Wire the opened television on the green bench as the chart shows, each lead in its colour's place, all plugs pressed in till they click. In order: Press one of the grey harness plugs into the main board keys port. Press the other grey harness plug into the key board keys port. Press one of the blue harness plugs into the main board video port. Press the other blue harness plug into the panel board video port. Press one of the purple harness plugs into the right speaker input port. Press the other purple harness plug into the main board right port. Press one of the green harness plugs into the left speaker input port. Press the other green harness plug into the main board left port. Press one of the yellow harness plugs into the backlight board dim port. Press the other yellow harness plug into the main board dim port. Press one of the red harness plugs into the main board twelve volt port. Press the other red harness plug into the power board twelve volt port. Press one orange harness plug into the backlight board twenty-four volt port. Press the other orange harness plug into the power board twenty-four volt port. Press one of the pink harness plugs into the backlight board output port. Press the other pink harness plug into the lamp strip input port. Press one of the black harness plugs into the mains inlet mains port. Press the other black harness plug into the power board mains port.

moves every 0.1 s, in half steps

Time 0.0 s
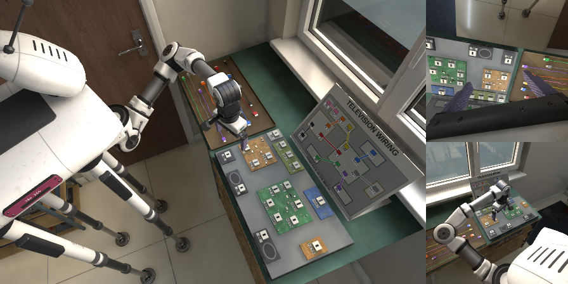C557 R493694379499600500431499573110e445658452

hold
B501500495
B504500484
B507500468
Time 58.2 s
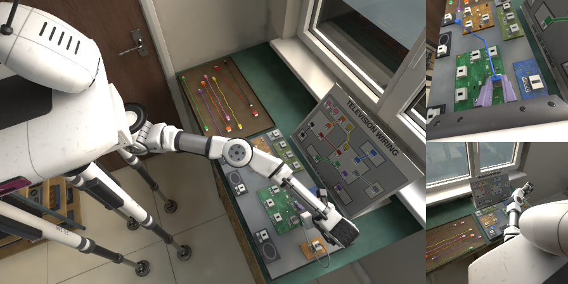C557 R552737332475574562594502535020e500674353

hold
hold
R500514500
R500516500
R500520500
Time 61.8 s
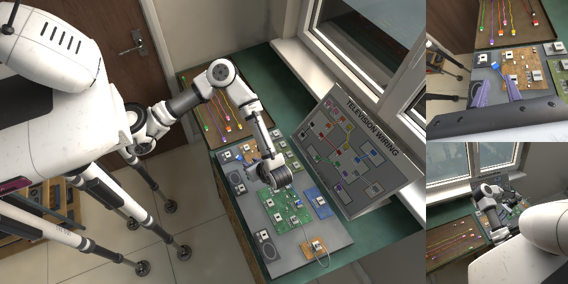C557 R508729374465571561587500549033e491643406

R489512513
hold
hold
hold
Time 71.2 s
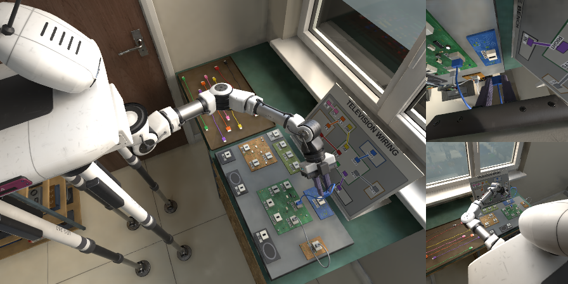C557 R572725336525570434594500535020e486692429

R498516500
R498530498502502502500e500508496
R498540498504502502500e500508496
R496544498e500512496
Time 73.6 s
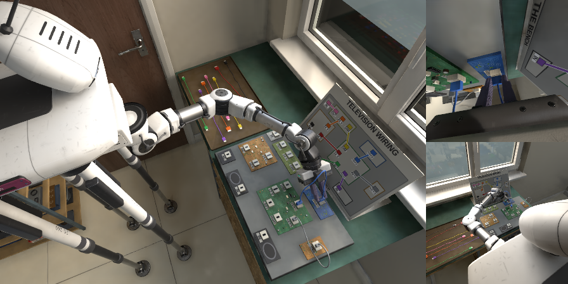C557 R572738336525571434594499535020e485699428

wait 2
R498508500
R498504500504500502513
R498502500
hold
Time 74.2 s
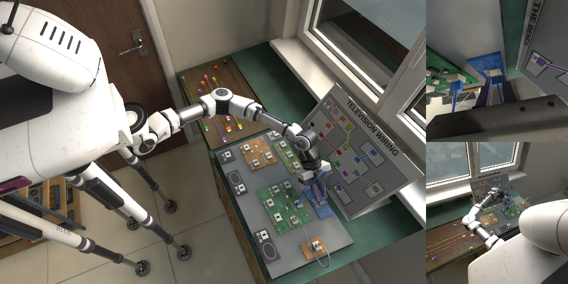C557 R572738336525572435594499535020e485698428

hold
hold
hold
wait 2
R497492506
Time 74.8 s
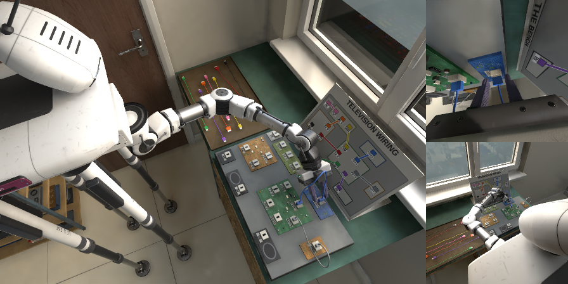C557 R572738336524572435594500535033e485698428

R495482514
R492466527e490482521
R488456539e485474529
R485448555e477478536
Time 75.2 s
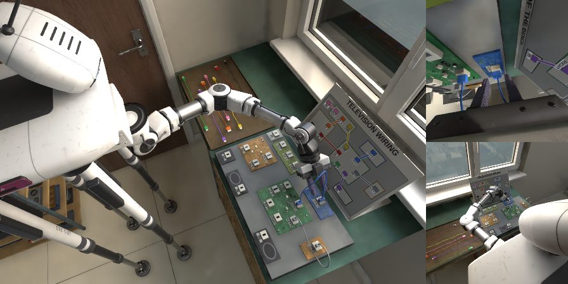C557 R570732341524572435594500535033e483694433

R482448565e468482541
R475456578e460482549
R466466585500500502493e451488552
R454478584e443498553
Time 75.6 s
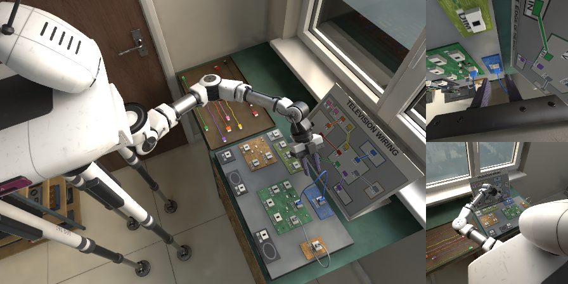C557 R564722358524572435594500535033e474691443

R439488579e431506556
R425496574502500500500e421506557
R416500567e413508554
R410502562500500502500e405514550
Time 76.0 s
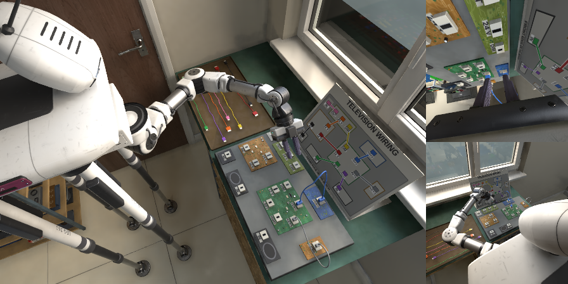C557 R549720374525573436593499536026e457692455

R408504562500500502500e402516543
R408504562e398516537
R408504562500500502500e395514531
R408502562e396512523
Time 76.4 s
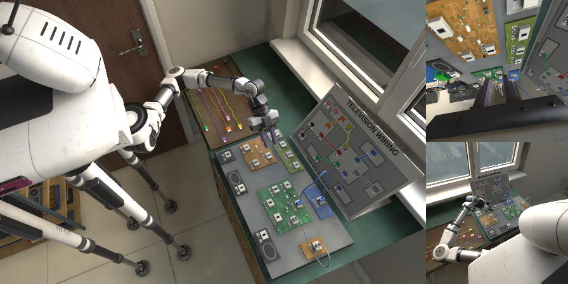C557 R529721387525573436593500536026e434695464

R408502560502500502500e394510517
R410502562e393514509
R410504562500500502500e392516500
R410506560e394518493
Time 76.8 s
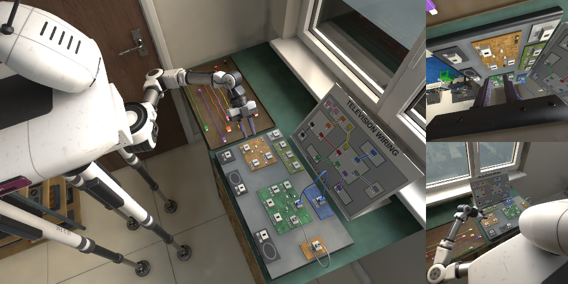C557 R509721401525573437593500537026e411698466

R410510560500500502500e395516487
R417522557e401520479
R423536553e406522474
R434550546502500502500
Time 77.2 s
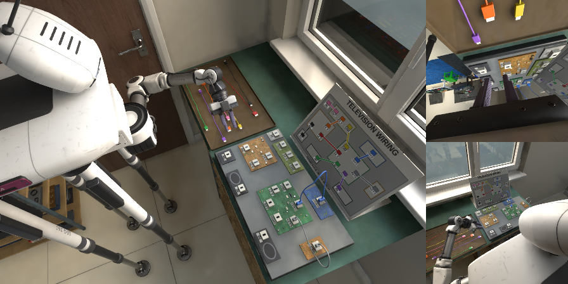C557 R491726413526573437593500538026e389703461

R444556537
R459546527
R474532518
R489516509
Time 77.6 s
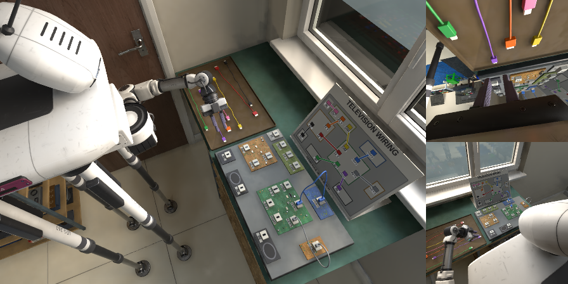C557 R482735419525573437593500538026e378708455

R498504502500498500500
R500500500
hold
R500502500
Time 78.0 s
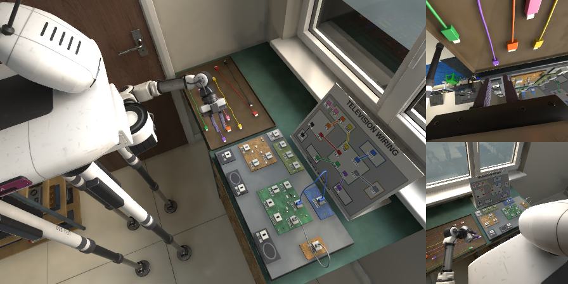C557 R481736419526573437592500539026e377709455

R502510496500502500500
R505522492498504500500
R507538489496504498500e508518495
R509548487494506497500
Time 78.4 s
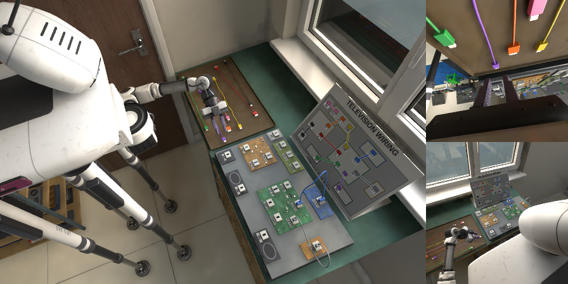C557 R482741418525572436593500536026e378711454

R507544491
R503536494
R500524496
R500514498500500500500
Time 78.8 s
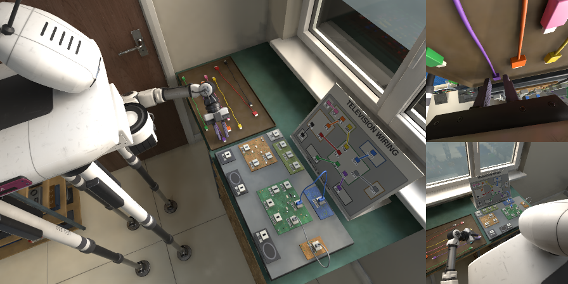C557 R483748416524571434594500535026e379715453

hold
hold
hold
R500500502
R500500502500502498474
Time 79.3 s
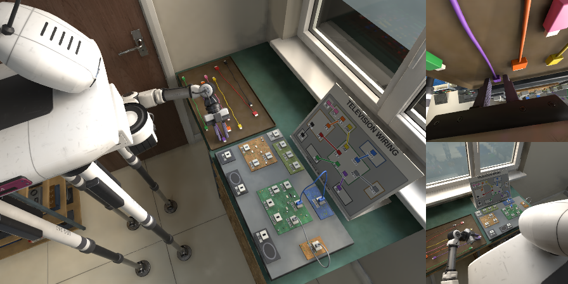C557 R483749416524571434594500535026e379716452

hold
hold
hold
hold
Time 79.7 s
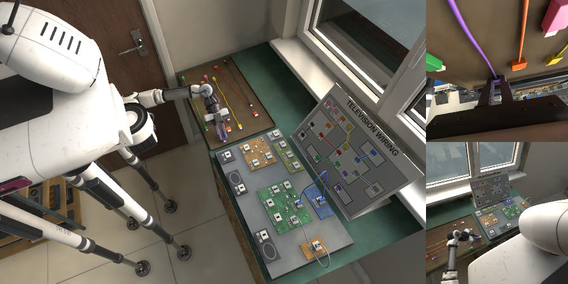C557 R483749416524571434594500534014e379716452

hold
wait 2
R500490500502500500500
R502478500504500502500
R505458492510500505500
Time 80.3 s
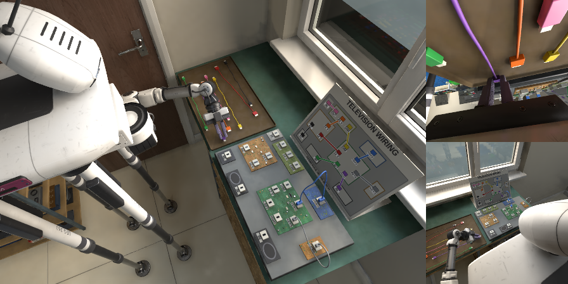C557 R483747417524572435594500534014e380715453

R508440483516500505500e521446532
R513428465521500508500e540426542
R523424450525500510500e564416548
R530428434529500511500e594406547
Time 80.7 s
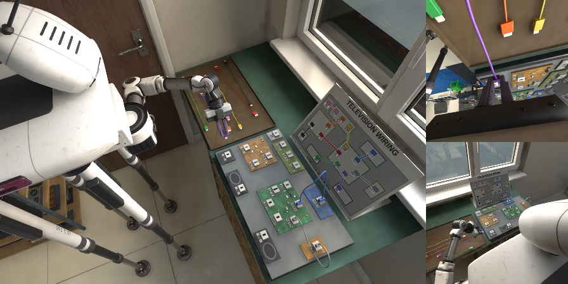C557 R486732410519583447594500534014e389700462

R533430423529500511500e613400540
R535432419529500509500e634392524
R535434419529500511500
R535434419529498511500e648382487
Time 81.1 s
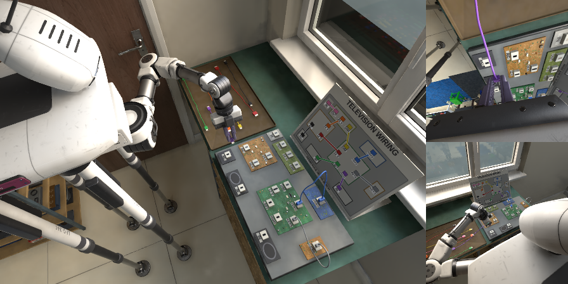C557 R494717393511594468594500534014e418676468

R533432419529498511500e646378463
R533432419529500511500e642382440
R535434419529500511500e635396424
R536444417529500511500e636434412
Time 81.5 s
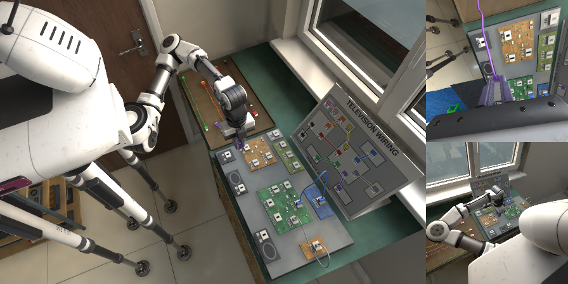C557 R501703375503599490594500535014e449651456

R536454415529500511500e630448397
R534472413529500511500e623464386
R534486409531500511500e617482376
R534498407531500511500
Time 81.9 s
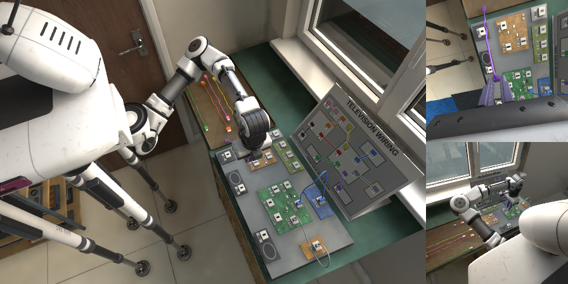C557 R509696356494599512594501535014e476643431

R535502405531500509500
R531508404529500509500
R526516408529500511500e557502354
R522532414529500511500e543506355
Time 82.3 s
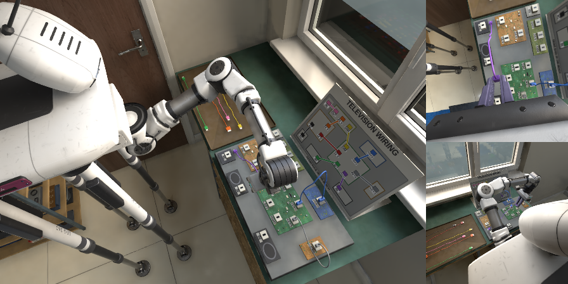C557 R516698336486593535593501536014e492642400

R515544417529502511500e533520358
R509556420529502511500e526540364
R505566424529500511500e512540363
R504572430527500508500e496530361
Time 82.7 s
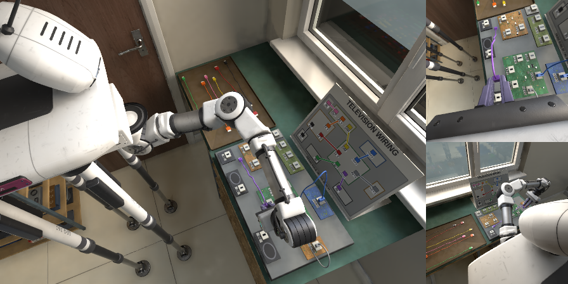C557 R518709318478581555593501536014e498648369

R504574436525502508500e484532364
R502570450519502508500e481538392
R501566466512500505500e489544425
R501554484506500503500e495536461
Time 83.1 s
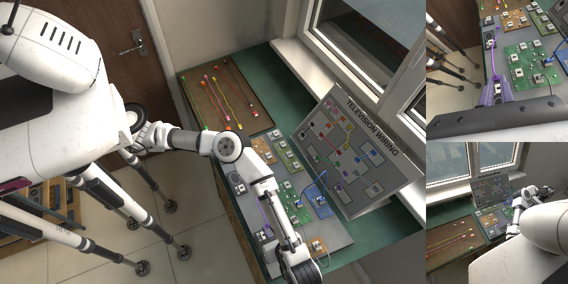C557 R519723307474570566593500536014e494656345

R500538496e499520484
R500520502
hold
R500500500
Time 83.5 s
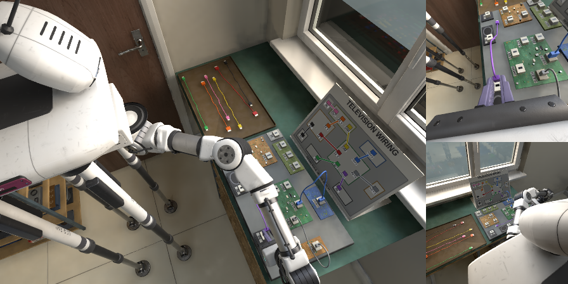C557 R519728307474570567594500535014e494659343

hold
hold
R498512498
R494522495498500500500
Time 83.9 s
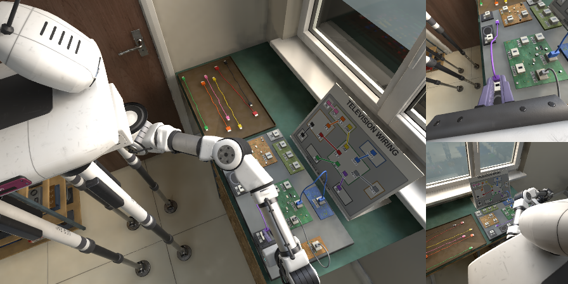C557 R518729306474570567594500535014e494659343

R495528493496500500500
R495526493
R496520498
R498514500
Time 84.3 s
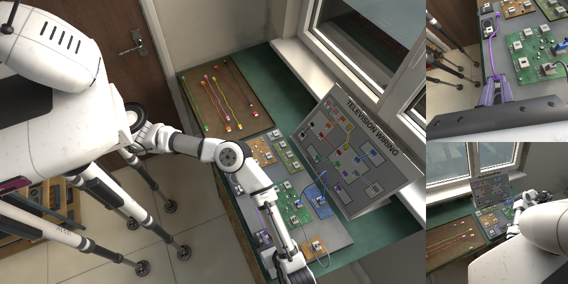C557 R517734305474571566594501535014e495662343

R500510500
R500510500
R496510498
R494510497
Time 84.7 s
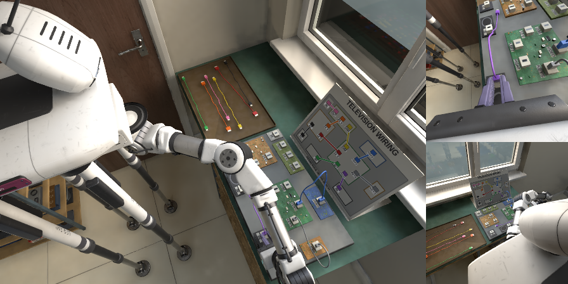C557 R517736305475571566594501535014e495663343

R502508500
R510510503498500502500
R508512503
R500512500
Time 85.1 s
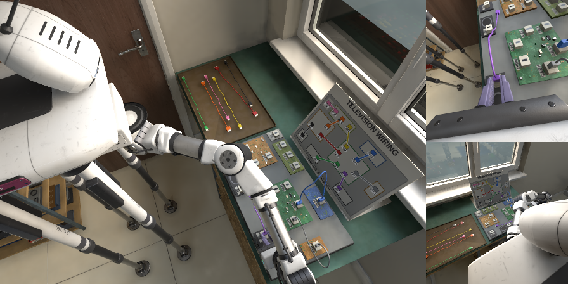C557 R517737305473570566593502536014e495665342

hold
hold
R500512500
R500516500e498498498
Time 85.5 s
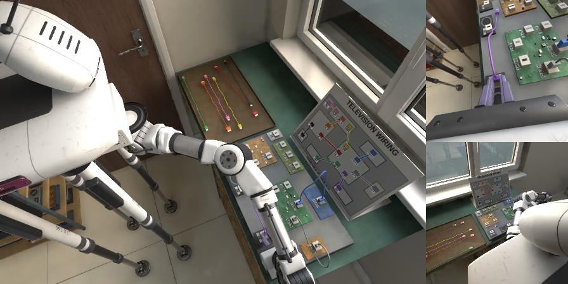C557 R517737305474570566594501535014e495665342

R500518500e500502498
R500516500e502504502
hold
hold
R500508500
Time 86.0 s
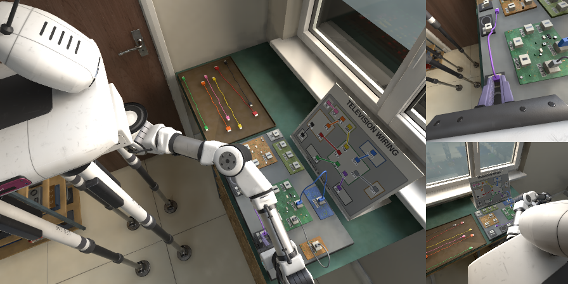C557 R517738305474570567594501535014e495665342

R500502500496500500513
hold
hold
hold
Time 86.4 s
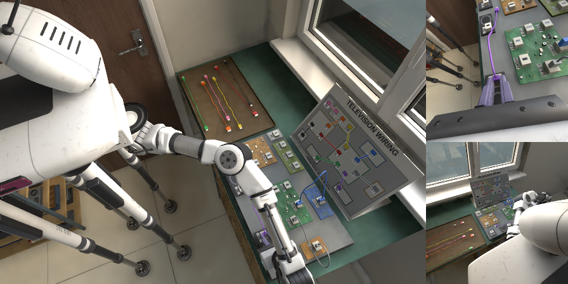C557 R517738305475571566594501535016e495664342

hold
hold
hold
hold
R500490498
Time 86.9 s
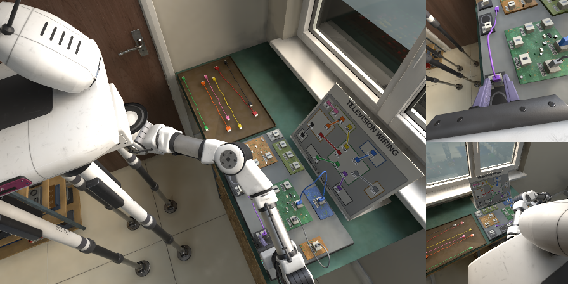C557 R517738305474571565594501535027e495664343

R500478496
R502460500
R501448508e497464512
R495444530502502500500
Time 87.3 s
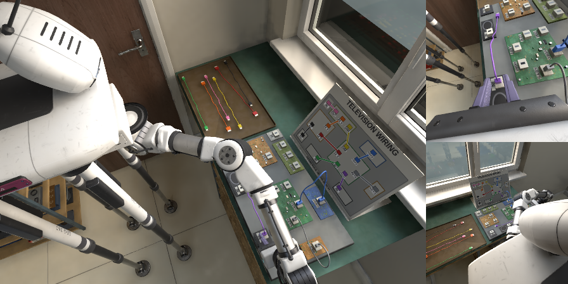C557 R517730306475571565594501535027e495659344

R491450551
R487464575500502500500e507442575
R484478591500502500500e502440587
R481486599500502500500e498446588
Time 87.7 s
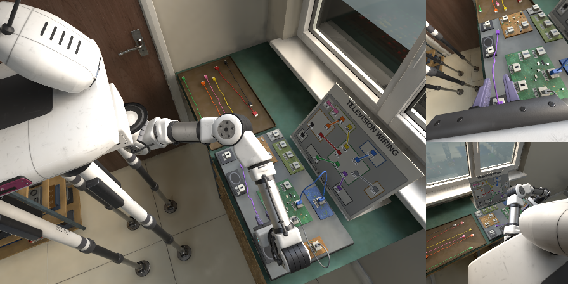C557 R515722321476571566594501533027e496647359

R481494603500502500500
R481498605502502500500e501480600
R481502603502502500500
R483512599500504500500
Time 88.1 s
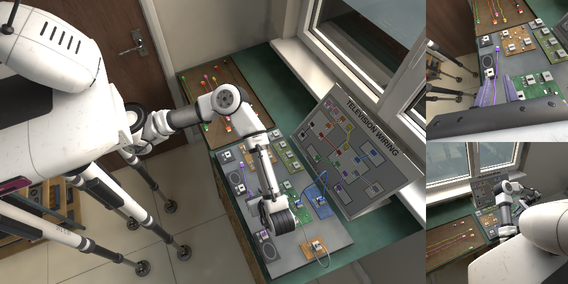C557 R510722343478571567595500531027e495641380

R484520595e492504590
R484528585e495516580
R487536573500502502500e495512560
R489530553
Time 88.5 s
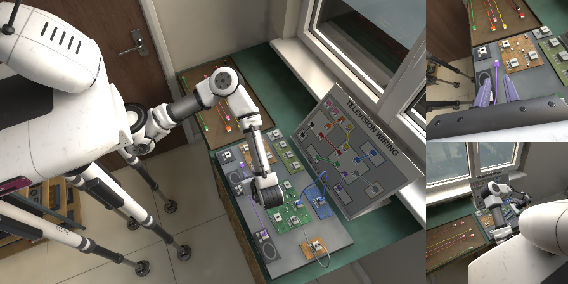C557 R507727362479571567596500529027e493642397

R493520534
R497512516
hold
hold
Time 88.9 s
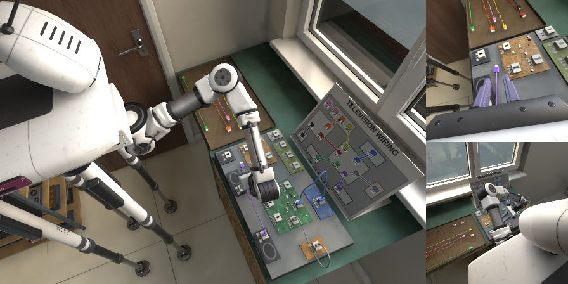C557 R506730366479571567596501529027e493642400

hold
R497506512502506498500
R492516525502510498500
R486528539502516500500
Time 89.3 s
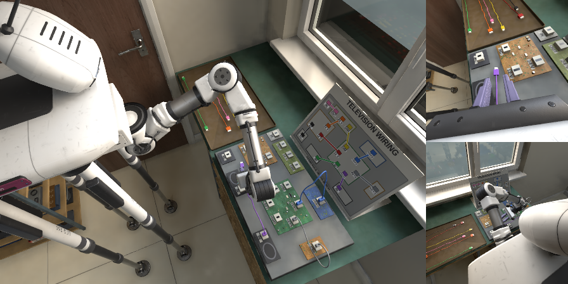C557 R505733370483570569597500524027e492642401

R484538549502520502500e496526544
R484538541500518500500e498534542
R490534525500512500500
R495526512
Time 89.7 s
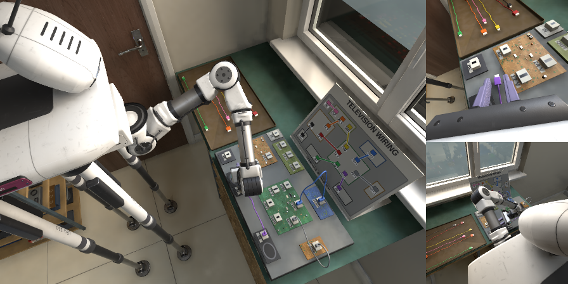C557 R502741378491570571599500513027e492648408

R500518504
hold
hold
hold
R498504500502502500500
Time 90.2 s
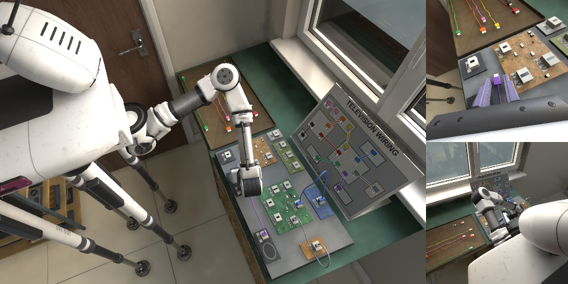C557 R502742378491570571599500513027e493649409

R496508500504504500473
R498506500
R500502500
hold
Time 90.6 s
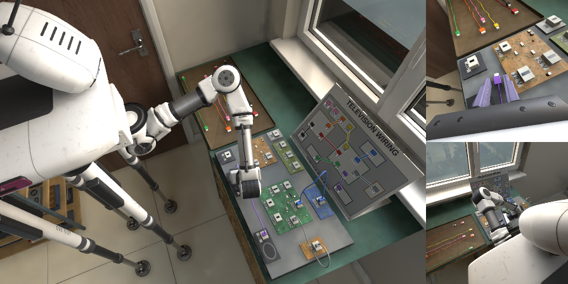C557 R501743378492568572599500511023e493650407

hold
hold
hold
hold
R500492500498500498500
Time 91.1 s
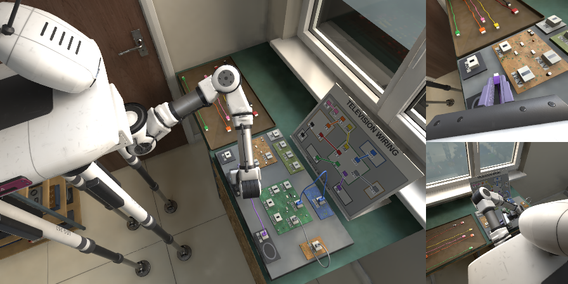C557 R501743378492569572599500511014e493650407

R500484500496500498500
R500470500490498497500
R500460498482498496500
R503454492474496496500e461470557
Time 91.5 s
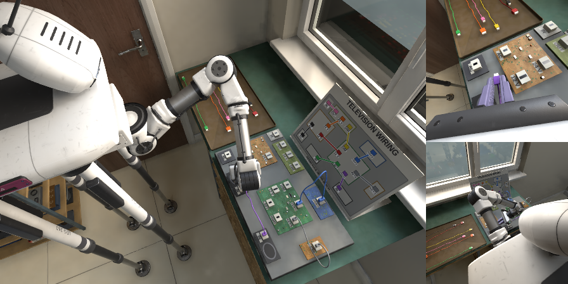C557 R501736377493576565599498512014e489645413

R507454485468496493500e460492569
R514460475466496493500e465516573
R519466468464496493500e475534560
R522470460464494493500
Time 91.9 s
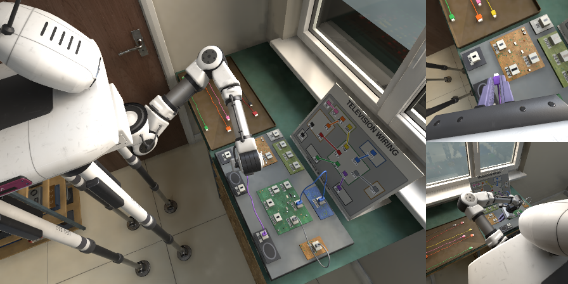C557 R505727371496590543599497516014e482647427

R524472456464494493500
R524476454465496491500
R526480454465496491500
R526486452465496491500
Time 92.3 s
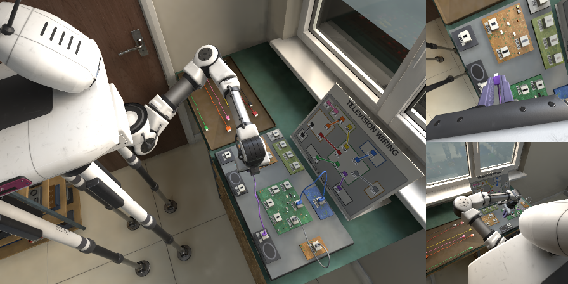C557 R510722361501598518598495521014e478651434

R527494450464496493500e492530523
R527498450464496493500e494534522
R527500450463496491500e494540520
R527500448463496491500
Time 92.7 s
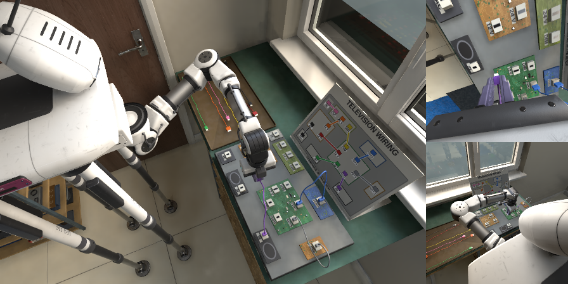C557 R516722350507599491597495525014e477658438

R527500448465496491500
R529500448465496491500
R529500448464494493500
R527502450463494493500e495554512
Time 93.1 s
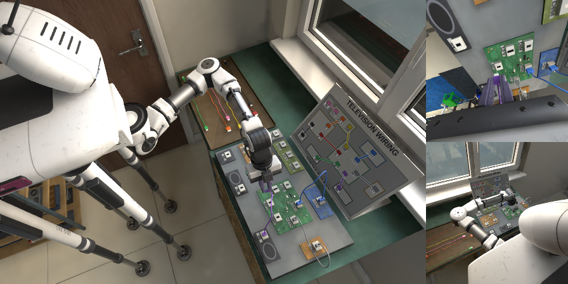C557 R522722339513593466595497530014e477670441

R527504450463496491500
R527506450465496491500
R527510450465496491500
R524512454467496491500
